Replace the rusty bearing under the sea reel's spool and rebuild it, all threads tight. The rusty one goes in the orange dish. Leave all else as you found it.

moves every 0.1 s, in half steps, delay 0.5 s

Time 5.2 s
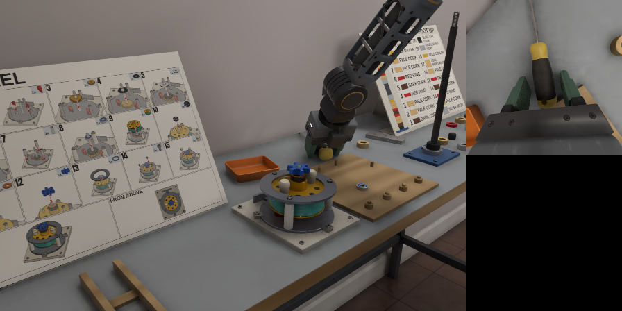C522 R553590485492587549599500517053e597482424

R500500500500500500496
R500500500500500500496
R500500500500500500496
R500500500500500500496
R500500500500500500496
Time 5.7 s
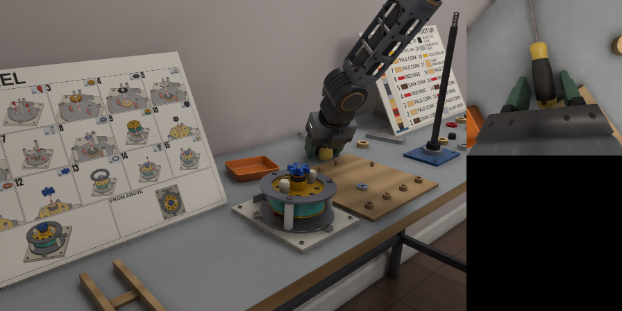C522 R553590485492587549599500517049e597482424

R500500500500500500496
R500500500500500500496
R500500500500500500496
R500500500500500500496
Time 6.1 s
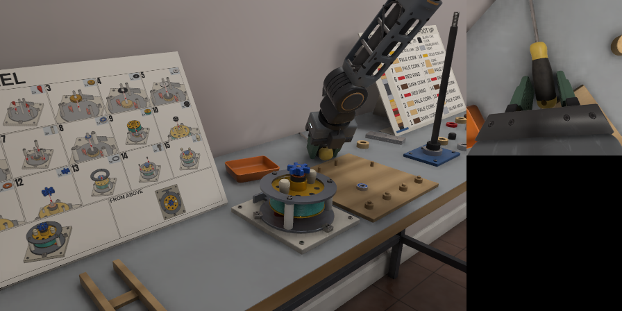C522 R553590485492587549599500517041e597482424

hold
hold
R500500500500500500496
hold
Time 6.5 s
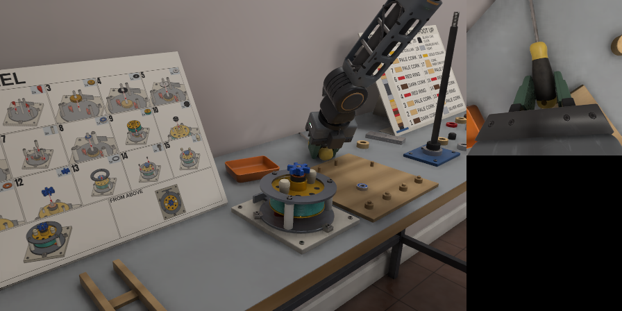C522 R553590485492587549599500517033e597482424

hold
R497470501496504500500
R495442502490510498500
R490432502479518498500
R484438502470524498500
R475434503459534500500
R465420501444548505500
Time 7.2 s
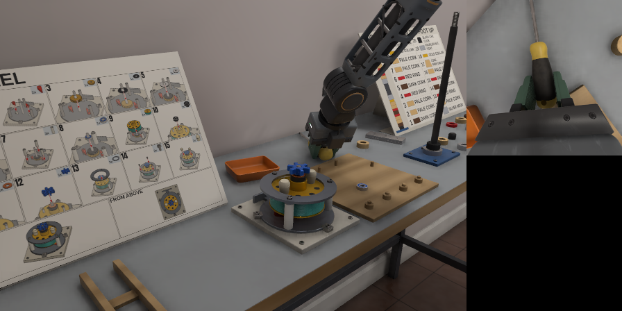C522 R553588485492587548599500515033e598481423

R457414499432558513500
R452414500429560520500
R452422502430560527500
R452432502433562535500
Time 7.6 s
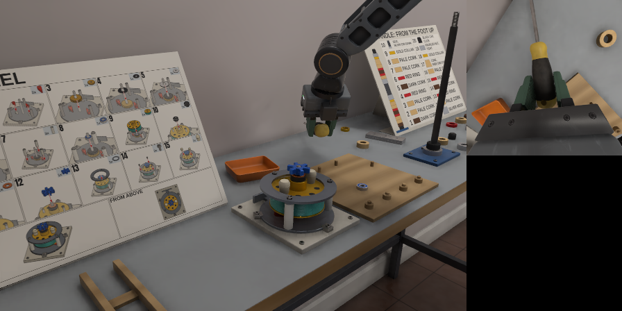C522 R550575486500594533600500500033e600478422

R454444502438564544500
R453456504444564551500
R450468505451562555500
R448482506458562560500
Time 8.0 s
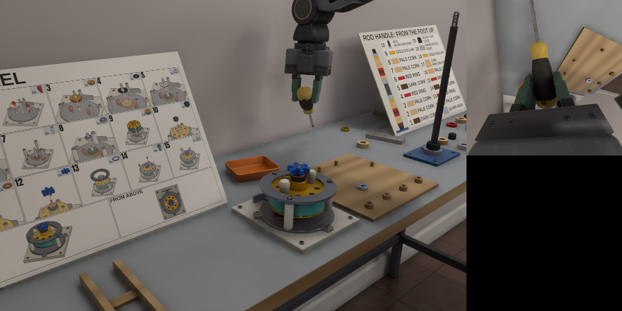C522 R539555486488597479588501453033e599489433

R452502506466562562500
R458530508474558558500
R471550507483546545500
R487554505493526523500
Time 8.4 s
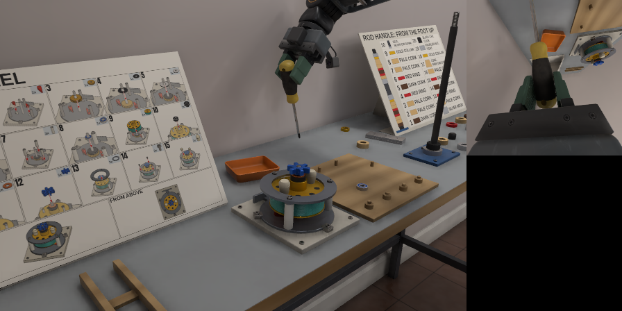C522 R528545486441569459558501418033e604491438

R499542502499510497500
R508524501503502467500
R513514499507500447500
R515512500509500441500
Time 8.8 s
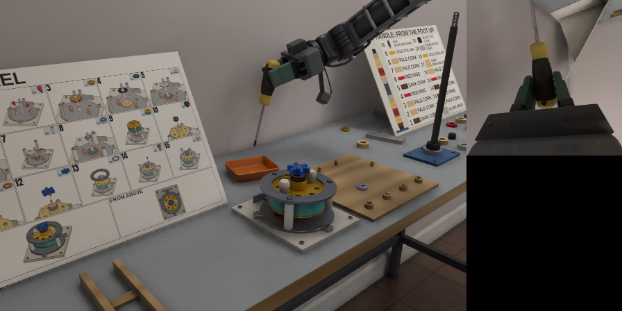C522 R519549487406529480521501402033e605489437

R514506502510500444500
R514506504510500444500
R514506504511500442496
R514508502511500442500
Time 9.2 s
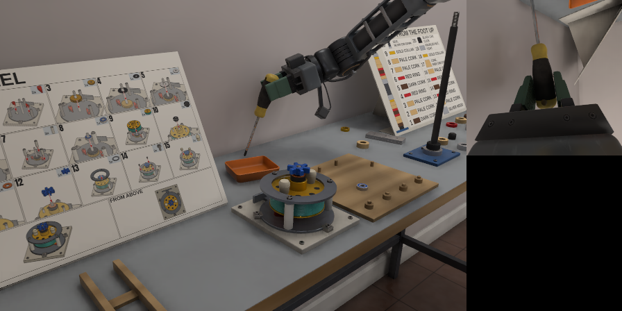C522 R520554488410541484517500401032e605489437

R514506504509502452500
R507504503504502474500
hold
hold
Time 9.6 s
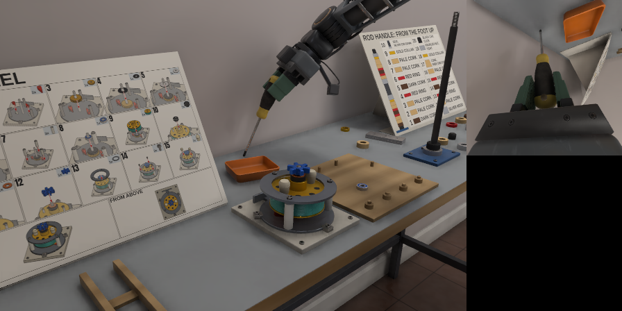C522 R523556488440579489517500401032e602485432

hold
hold
hold
R501476498500516496490
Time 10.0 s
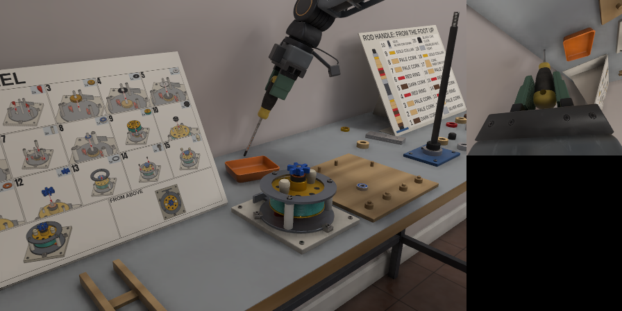C522 R525556489458590493516500401031e599487431

R500450494500538494500
R497444477500562494500
R495458459498580490500
R494468448496588490500
R494474441495590491500
R495476435492592492500
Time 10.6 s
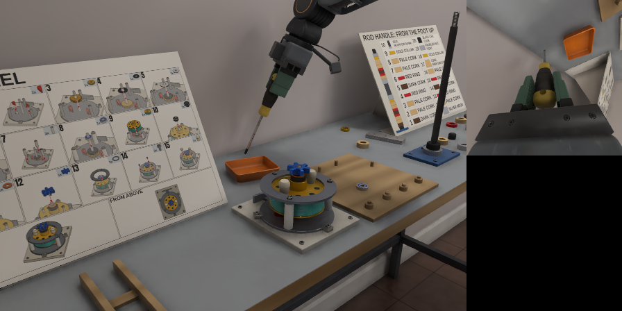C522 R525551488460592499503500400031e600483428

R494474430490594492500
R493474428490598494500
R492474425489600495500
R494474422487600499500
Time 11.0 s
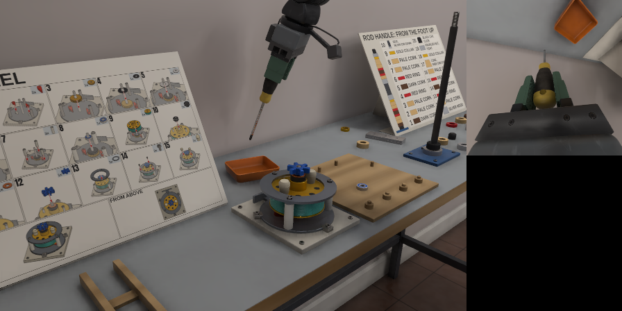C522 R524544479470594517450500413031e601476419

R494474422487602501500
R492474421488602504500
R490474420488602504500
R490474420489602506500
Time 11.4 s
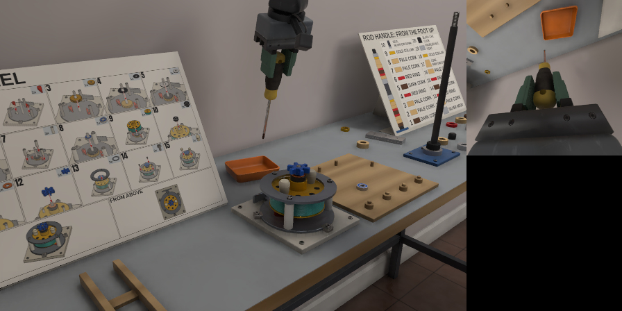C522 R522538464492596525405500468031e598473410

R488474419490602509500
R488474419492602510500
R488478424494600510500
R490492440495590511500
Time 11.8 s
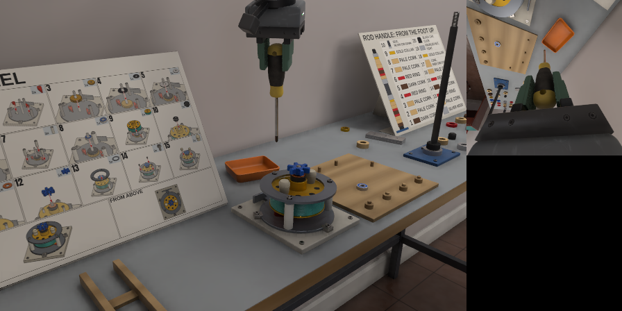C522 R520532444509599515414500551031e593474404

R493516465498570510500
R496528488500546506500
R499516497499520502500
hold
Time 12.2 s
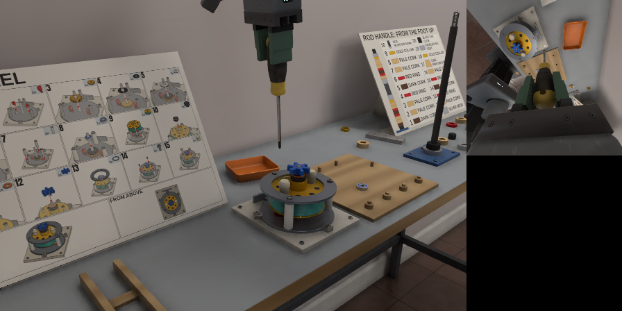C522 R517527427508600502473500596031e594472399

R500500500
hold
hold
hold
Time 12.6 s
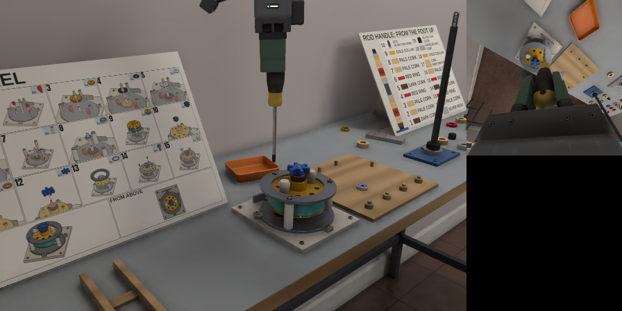C522 R516530422503600500510500600031e595471397

hold
R501508503
R500518504498500499500
R501522503
R500520500
R500510500
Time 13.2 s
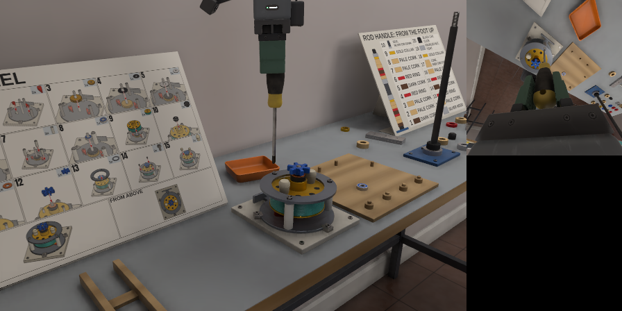C522 R516530422504600499509500600031e595471397

hold
hold
R499502497500452500500
R500504494500402500500
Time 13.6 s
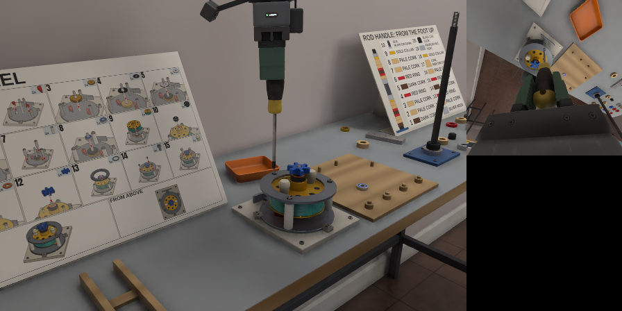C522 R516534423504600499509501600031e594472398

R501504492502384501500
R503504493502382501500
R504504495500380500500
R506502496500382500500
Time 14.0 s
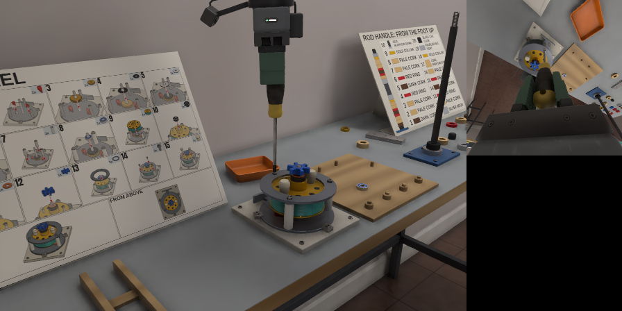C522 R517535422504600499505501600031e594472398

R508502497502382501500
R507502499502382501500
R507502503502382501500
R507502505502382501500
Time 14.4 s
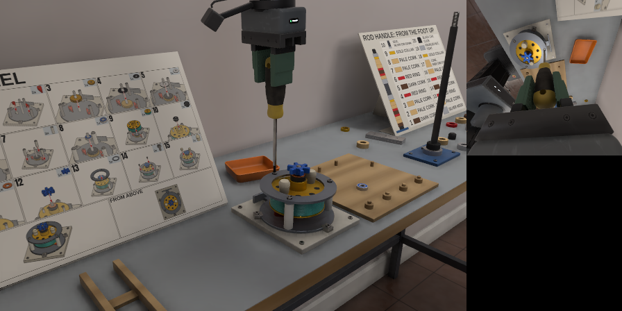C522 R517535421504600503427501568031e595470396

R507502505502382501500
R504502506502380501500
R503502508502380501500
R502502510501382503500
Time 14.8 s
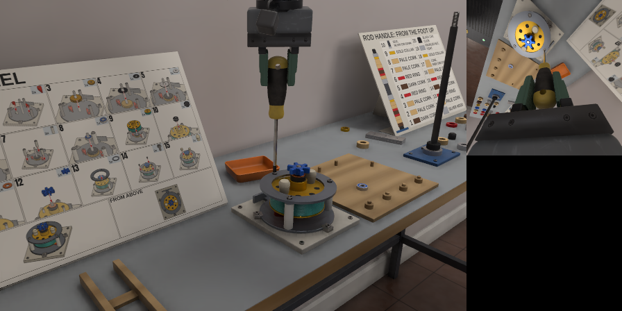C522 R519535420500600504401501485031e599468395

R501502509501382503500
R497502507501382503500
R494502508501382503500
R494502508501382503500
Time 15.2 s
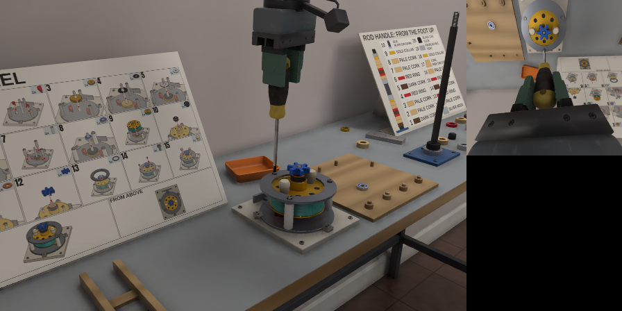C522 R520535421497600503450501413031e601466396

R493502506501382503500
R491502505501382503500
R492502503499382502500
R492502503499390502500
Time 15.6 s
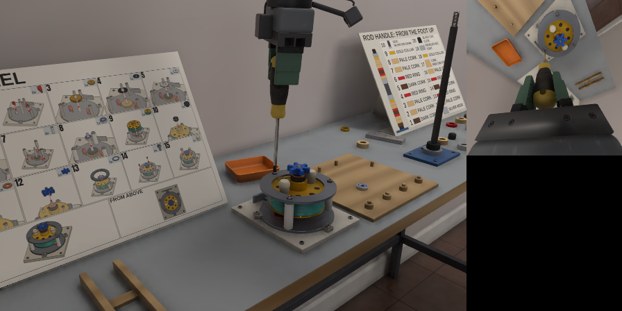C522 R521535423496600499536500407031e601467397

R494502500499432502500
R498502499499476502500
hold
hold
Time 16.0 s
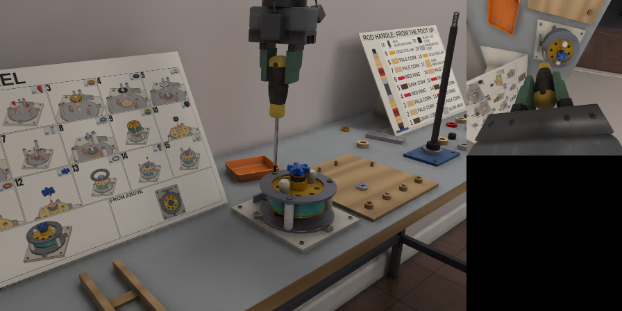C522 R520535424498600496591500459031e599468398

R498496499500506500500
R500490500500520500500
R504488500500558500500
R509492499500596500500
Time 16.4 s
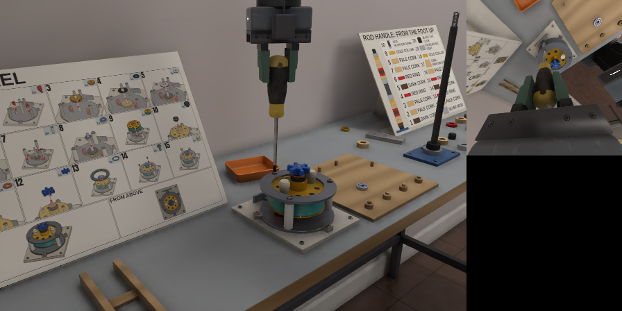C522 R519535424500600495599501511031e597470399

R508498497498614499500
R506500496498616499500
R506500496500616500500
R505498493500616500500
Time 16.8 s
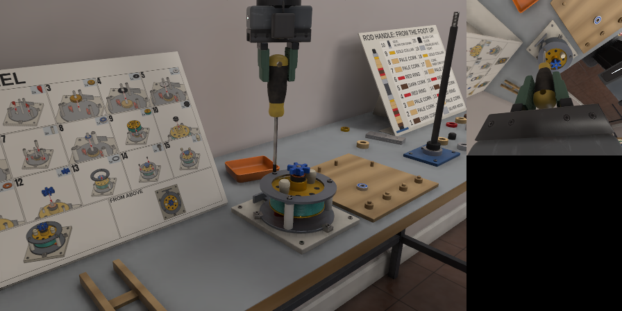C522 R519534424499600495600501499031e598469399

R504498491500616500500
R502500490498616499500
R499500493498618499500
R496500494500618500500
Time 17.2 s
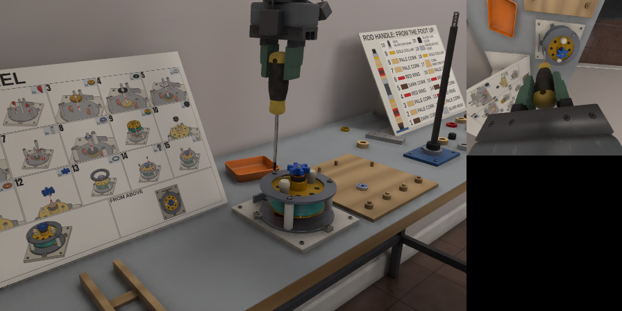C522 R520533424496600497566500425031e601467397

R495500491500616500500
R495500491500616500500
R493500495497618501500
R492500499499618502500
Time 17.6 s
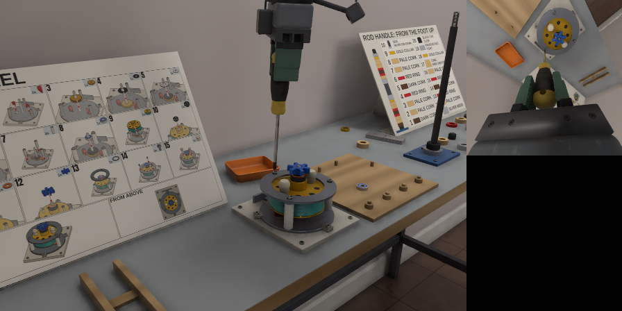C522 R521533422496600501484501401031e602466396

R491500501500616500500
R494500500498616499500
R493500501500618500500
R493500506500618500500
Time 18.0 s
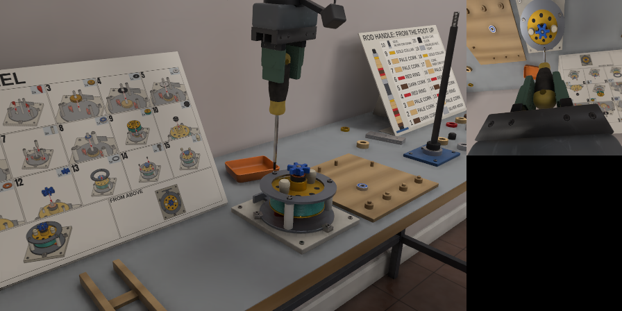C522 R520533420498600505413501450031e600467395

R493500506500616500500
R495498507500616500500
R497500507500618500500
R499502508500610500500
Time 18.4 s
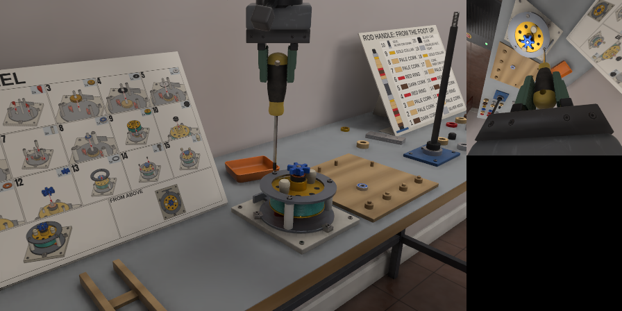C522 R518533420502600504407501536031e597469396

R500506506500568500500
R501510503500516500500
R502508496500454500500
R501504492500406500500
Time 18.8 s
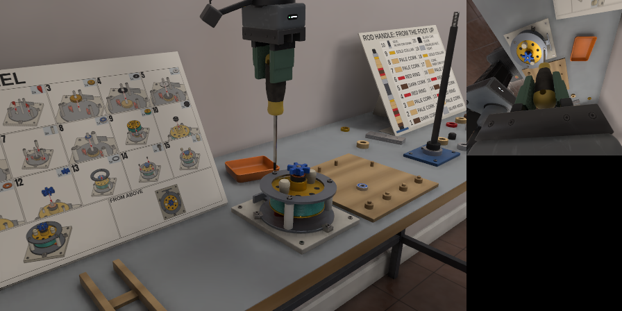C522 R517533421505600501468501595031e594471397

R503504493502384501500
R505504493500382500500
R506504496500382500500
R506504496501380498500
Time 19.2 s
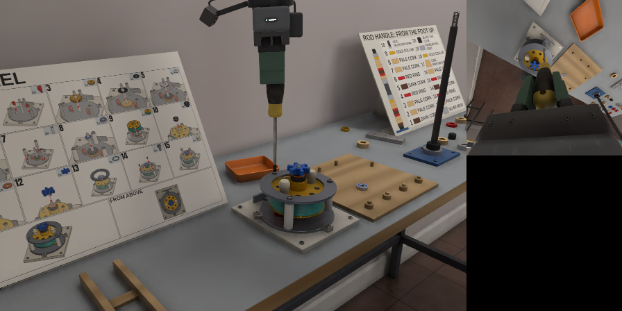C522 R516535422505600499503501600031e594472398

R508504497503380499500
R509504499502380501500
R508504501500380500500
R507504503501380498500
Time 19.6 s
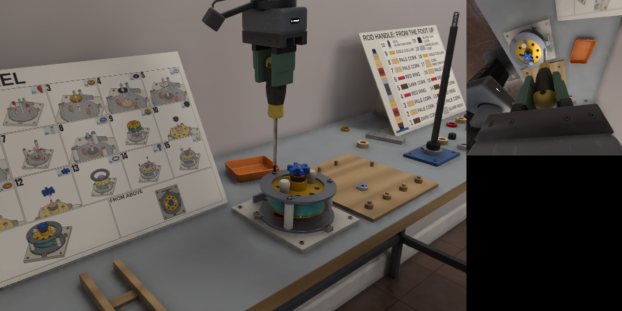C522 R517535421504600503435500576031e595470396

R507504505502380501500
R506504507502382501500
R505504509502382501500
R502504510502380501500
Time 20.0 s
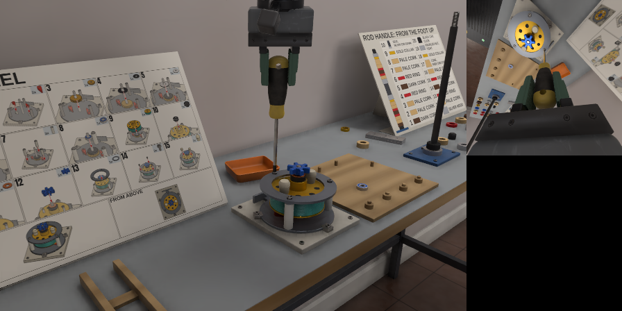C522 R519535420500600505400500496031e599468395

R501504509502380501500
R498504510502382501500
R496504509502380501500
R494504508502380501500
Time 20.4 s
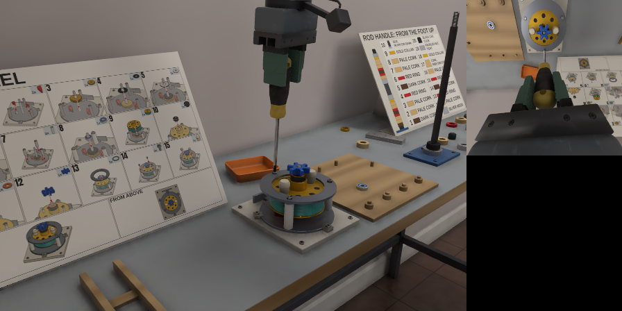C522 R521535421496600503449500414031e602466396

R493504506502380501500
R493504506502380501500
R492504503502380501500
R492504503500390500500
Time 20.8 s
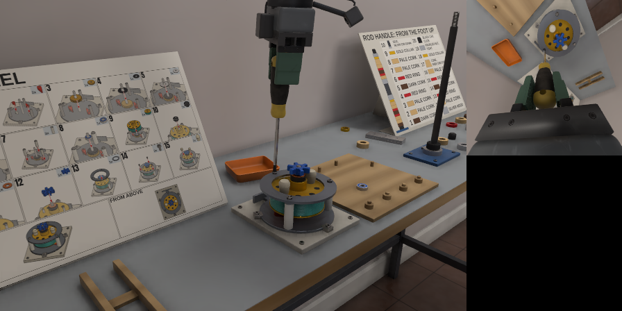C522 R521535423495600498536500407031e601467397

R495504502500432500500
R497504501500474500500
hold
hold
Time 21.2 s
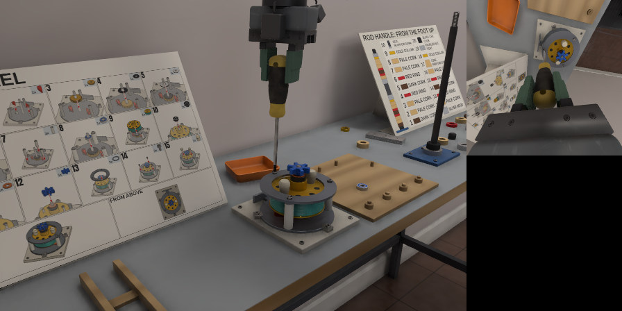C522 R519535424498600495595500470031e598469399

R500496500500506500500
R502490501500520500500
R504488500500558500500
R507492499500596500500
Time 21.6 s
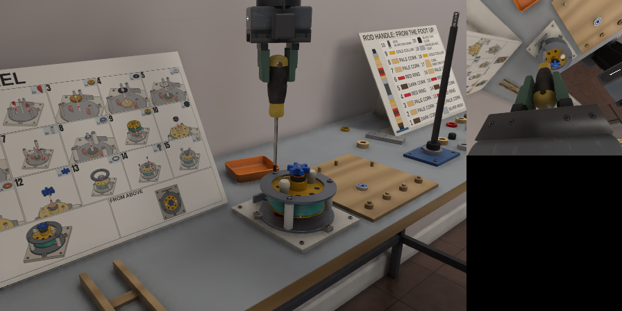C522 R518535424500600495599500512031e597470399

R508498497500612500500
R509500495500616500500
R507498494500616500500
R505500493498616499500
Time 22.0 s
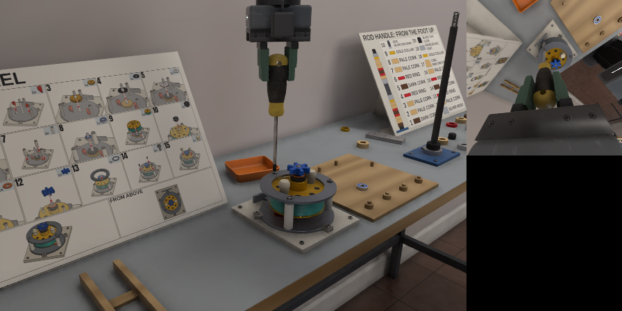C522 R518534424500600495600500505031e597470399

R503500493498618499500
R502500490498618499500
R499500491500616500500
R497500492500616500500
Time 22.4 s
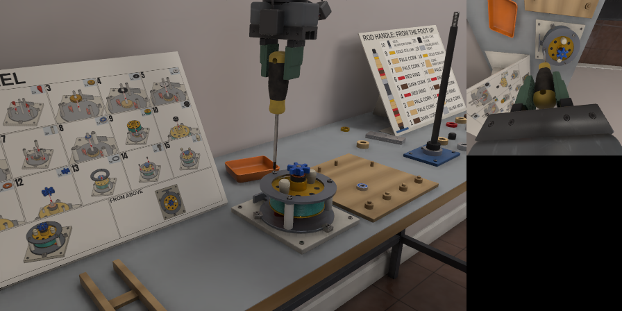C522 R520533424496600497566501425031e601467397

R494498493500618500500
R494500493498618499500
R493500495498616499500
R493500497500616500500
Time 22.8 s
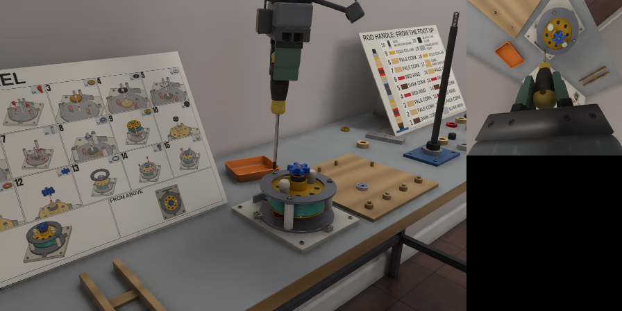C522 R521533422495600501484500401031e602466396

R492500499500618500500
R493500501500618500500
R492500503500616500500
R492500503500616500500
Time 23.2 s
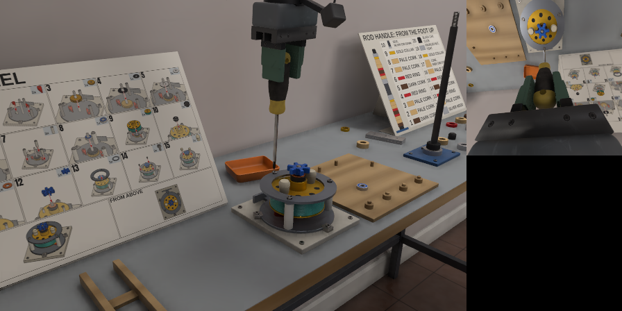C522 R520533420498600504419500441031e601467395

R493500506500618500500
R495500507500618500500
R499500508500616500500
R499500508500608500500
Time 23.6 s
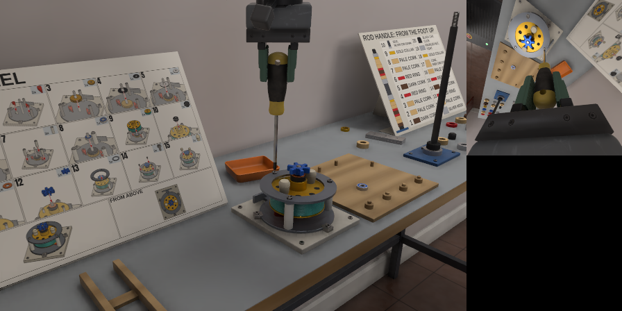C522 R518533420502600504403501525031e597469395

R500504506500568500500
R499510502500516500500
R502510496500454500500
R503506493502406501500
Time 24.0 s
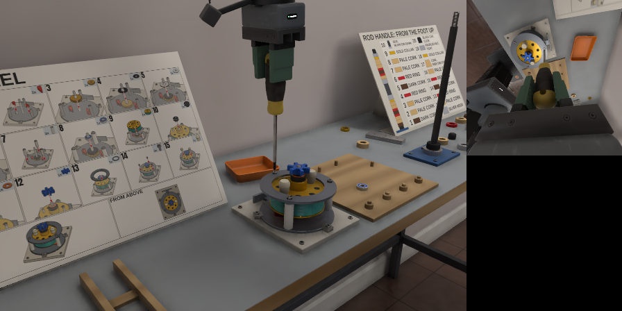C522 R517533421505600502459501591031e595471397

R504504491502386501500
R505504493500382500500
R506504496501380498500
R506504496501380498500
